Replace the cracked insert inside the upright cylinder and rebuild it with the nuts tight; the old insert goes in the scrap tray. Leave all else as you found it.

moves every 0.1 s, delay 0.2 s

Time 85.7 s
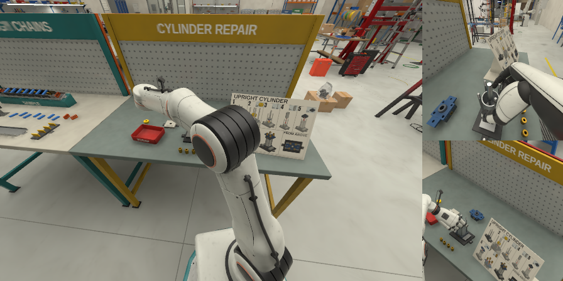C543 R479611411508582557599499488049t521518677i522615678m509562605r486557594l470556585e506542296

R501499499
hold
hold
hold
R501501499t500505500i500495500
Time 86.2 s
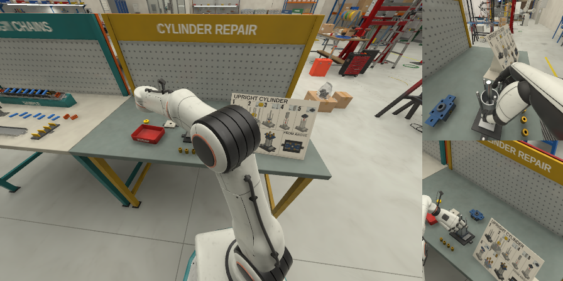C543 R479612410508582556599499488049t521518677i522615678m509562605r486557594l470556585e506542296

R501502500t500511500i500489500
R501502500499500500500t500512500i500488500
Rt500511500i500488500
Rt500502500i500495500
Rt500502499i500496499
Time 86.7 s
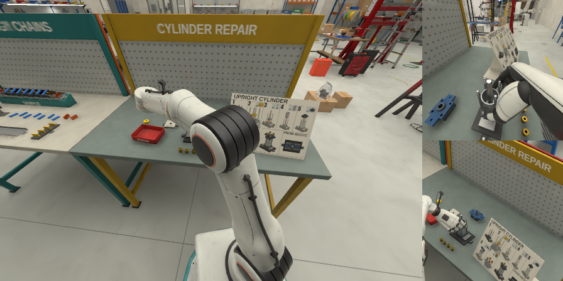C543 R478613410508583556599499488035t522527677i522605678m509562605r486557594l470556585e505542297

Rt501511497i502487497m500500496r500500496l501500497
Rt501522495i502479495
Rt502524495i503477495m500500495r500500496l501501496
Rt502525495i503476494m500500495r500500496l501501496
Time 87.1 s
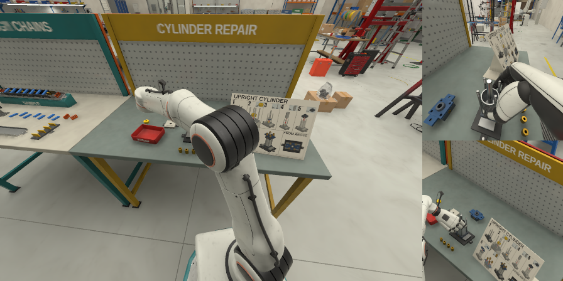C543 R478613410508583556599499488031t521529676i522602678m509562603r486557592l470556583e505542297

R501496499r500500496
R501487499i502476494m500500496r500501496l500501497
R502476499m500500496r500501496l500501497
R502467498
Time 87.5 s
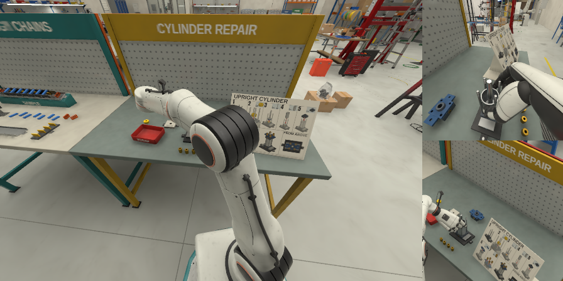C543 R478613410508583556599499488030t521530676i522601678m509562597r486557587l470557579e505542297

R501461499m500500496r500501496l500501497
R501460499m500500496r500501496l500501497
R501461499
R501461499m500501497r499502498l500501498
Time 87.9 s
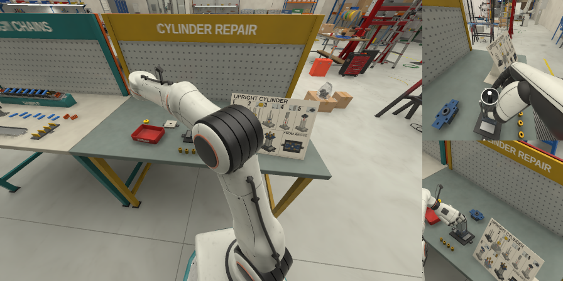C543 R478598410508583555599499488030t521530676i521601678m509562593r486558583l470558575e507541295

R501460499
R501461500
R502461500m500501500r500502499
R503464498
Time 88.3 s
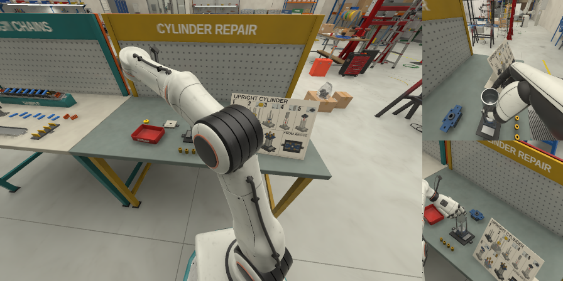C543 R478581410508583555599499488031t521530676i521601678m509563589r486560580l469560573e507541295

R506469494
R514484485
R522499476
R527514471
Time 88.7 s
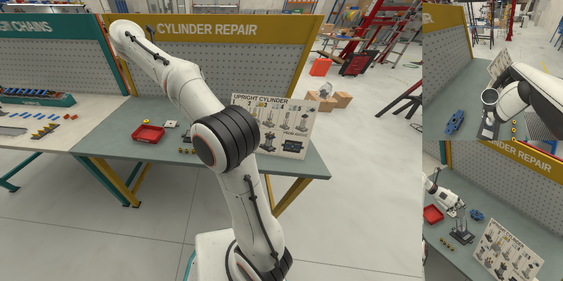C543 R480567409508583555599499488031t521530676i521601678m509564589r486561579l469560572e506542296

R527525469
R525534471
R523537473
R521541476499501500500
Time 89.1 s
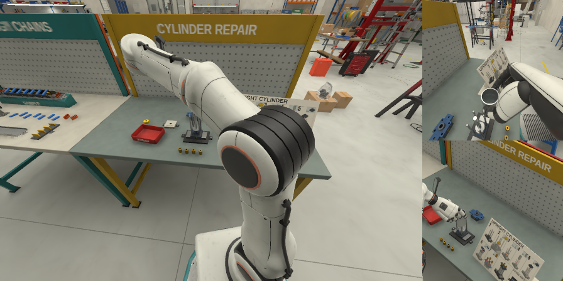C543 R490575397507582557599499489031t521530676i521601678m509564589r486561579l469560572e517535283

R519542478
R516544482
R513545485
R510547488
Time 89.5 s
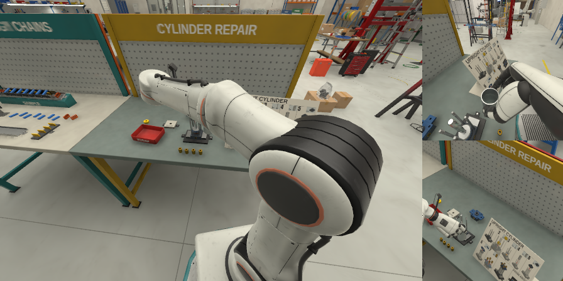C543 R499594387507582557599500488031t521530676i521601678m509564589r486561579l469560572e526532272

R508545492
R505539495
R502530497
R501520498
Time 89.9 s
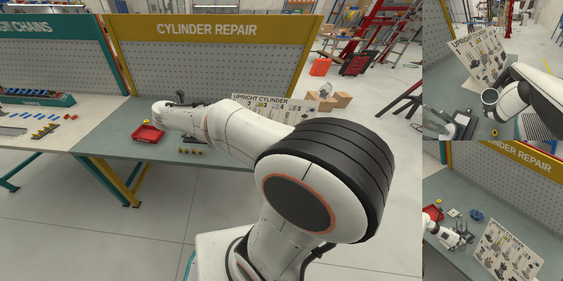C543 R503614383508582556599499488031t521530676i521601678m509564589r486561579l469560572e527531271

R501512499
hold
R501501499
hold
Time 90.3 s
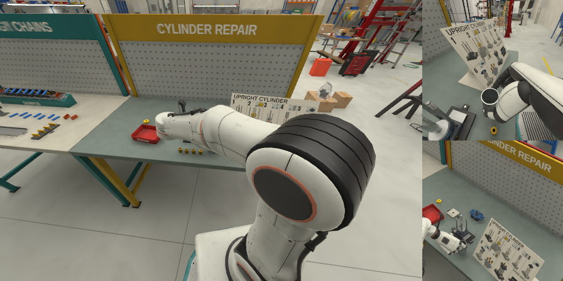C543 R503623382508582556599499488031t521530676i521601678m509564589r486561579l469560572e525532273

hold
hold
R501500500t501512498i502488498
Rt499500500i500499500
Rt500499500i500501500
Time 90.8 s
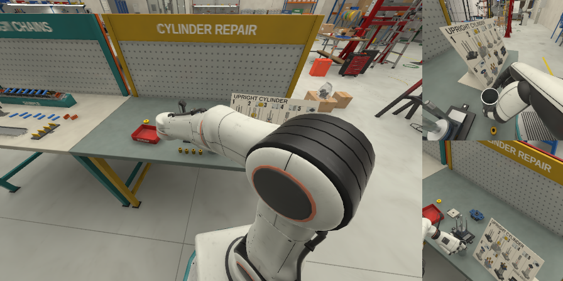C543 R503623382508583556599499488031t521530676i521601678m509564589r486561579l469560572e525532273

Rt500499500i500502500
Rt500499500i500502500
Rt500498500i500502500
Rt500492500i500508500m500499506r500498505l501497503
Rt500490500i500510500m500499508l500498504
Rt500493500m500499508r500497510l501497508
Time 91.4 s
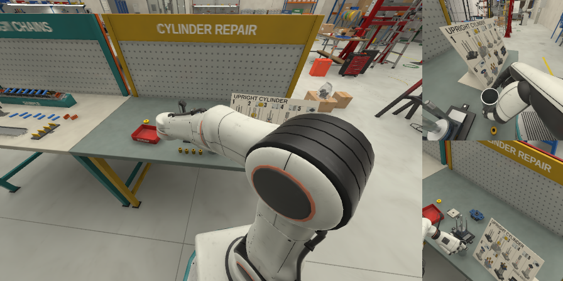C543 R503623382508583556599499488037t521527676i521605678m509564589r486561579l469560572e525532273

Rm500500508r500499506l500500505
R501498499m500499508r500500505l501499503
R500491493r500500503l500500502
R498481487l500500502
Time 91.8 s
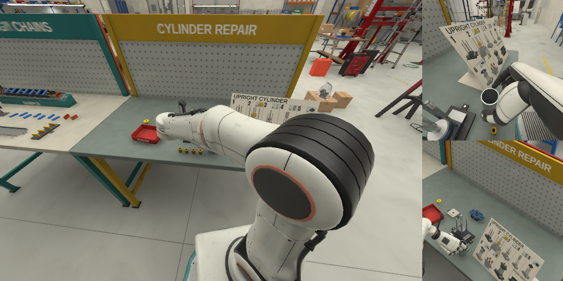C543 R503623382508583556599499488049t521518676i521614678m509563600r486558589l469557580e525532273

R492470484501501500500m500500501r500500503l500500502
R485464486m500500501r500499502l501500502
R475466496502501500500r500499502l501500502
R466473508503502499500l501500502
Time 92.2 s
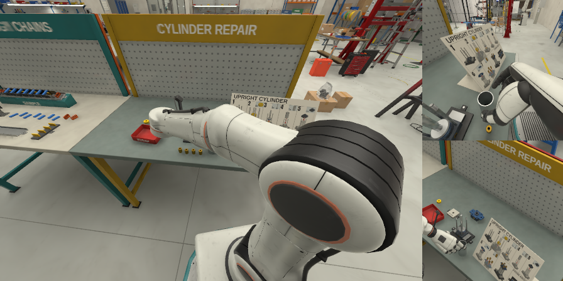C543 R500613377508582556599499487048t521518676i521614678m509562605r486558592l469556582e528531269

R462486521504502499500l500499502
R464498530504502500500
R470510536504502500500
R477519538503501500500
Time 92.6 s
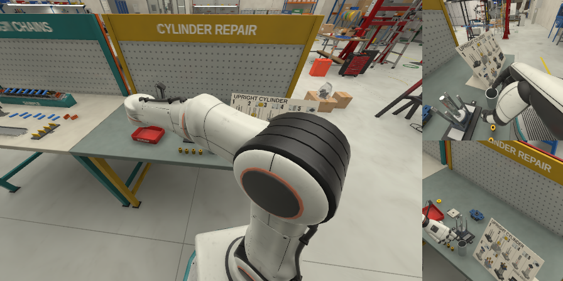C543 R486604382510580560599499485048t521518676i521614678m509562605r486557594l470556585e522532275

R486527539503500500500
R495531536
R501533531
R504530526
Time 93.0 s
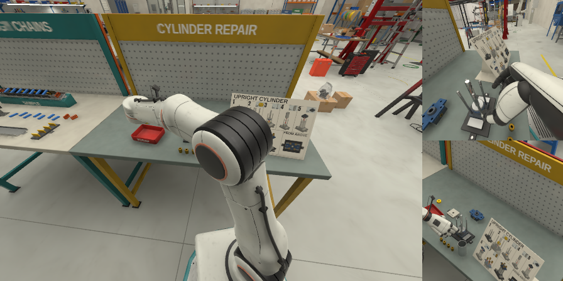C543 R477613398513578562598498482048t521518676i521614678m509562605r486557594l469555585e508539289

R505524521
R504518515
R502509507
hold
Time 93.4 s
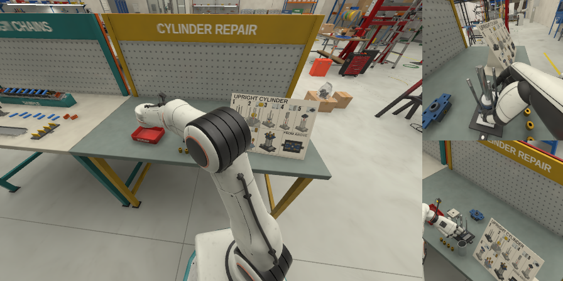C543 R478625409512577562598499482048t521518676i521614678m509562605r486557594l469555585e503544298

R502499499
hold
hold
hold
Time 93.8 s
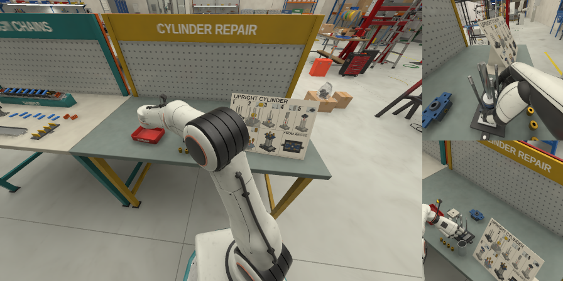C543 R478627410512577563598499483048t521518676i521614678m509562605r486557594l469555585e502545299

R501501499t500506500i500494500
R502503499t500512500i500489500
Rt500512500i500488500
Rt500511500i500488500
R501499499t500509500i500488500
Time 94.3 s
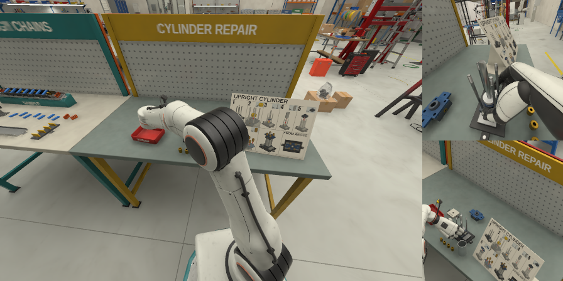C543 R479628410512577563598499483037t521526677i521607678m509562605r486557594l469555585e502545299

Rt500509500i500490500
Rt501505499i501495499m500500499r500500499l501500499
Rt502516496i503484495m500500496r500500496l501501496
Rt503527492i505473491m500499495
Rt502528492i504472491m500500495r500500496l501501496
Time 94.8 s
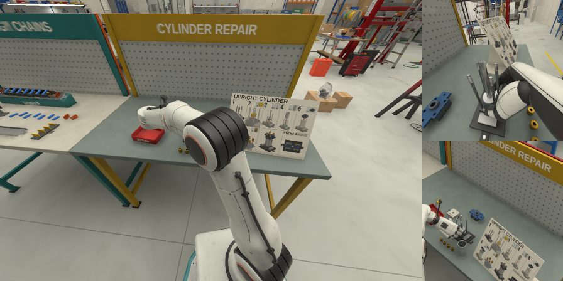C543 R479628410512577563598499483026t521533677i521598679m509562605r486557594l470555585e502545299

R501497499t502531491i503470491m500500495r500500496l501501496
R501487499i503470491m500500495r500500496
R501475499m500500496r499501496l500501497
R501464499t504530492m500500496r499501496l500501497
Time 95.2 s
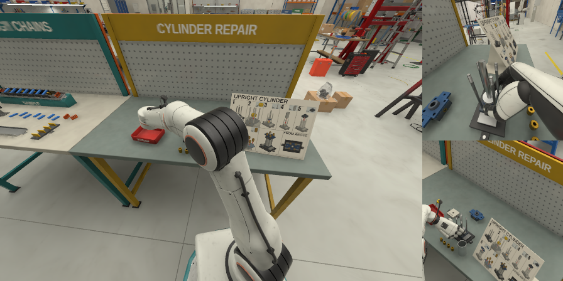C543 R479628410512577562598499483024t521534676i522597678m509562599r486557588l470557580e502545299

R501458499m500500496r499501496l500501497
R501457499t505530492m500500496r500501496l500501497
R501458500
R501459499m500502498r500502498l500501498
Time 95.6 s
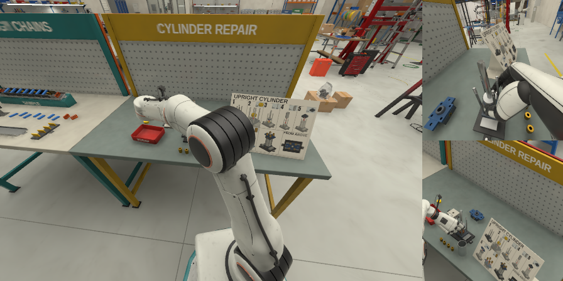C543 R478613410511577562599499483024t520534676i521597678m509561593r486558583l469558575e505542296

R502460499
R502460499
R500465501m500501499r499502499l500500499
R494478504501499500500
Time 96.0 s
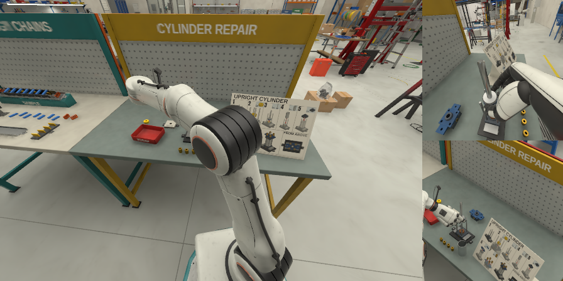C543 R478598410511578562599499483025t520534676i521597678m509563590r486559581l469559573e506541294

R487490509501498500500
R478503515501496499500
R469513521501493500500
R464521523501492500500
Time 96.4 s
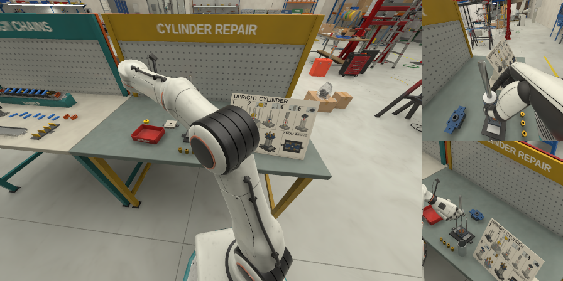C543 R475588412510578562599499484025t521534676i521597678m509564589r485561580l468559572e504542296

R464523523501492500500
R465525523501492501500
R466525523502492501500
R467527522501492501500
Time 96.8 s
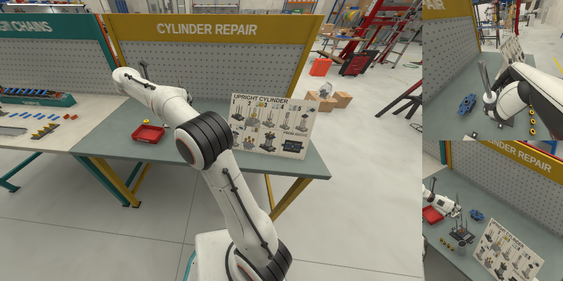C543 R460597422505578563600498494025t521534676i521597678m509564589r485561580l468559572e495551305

R467530521501492501500
R468532521501492501500
R470534519501492501500
R475536516501494501500
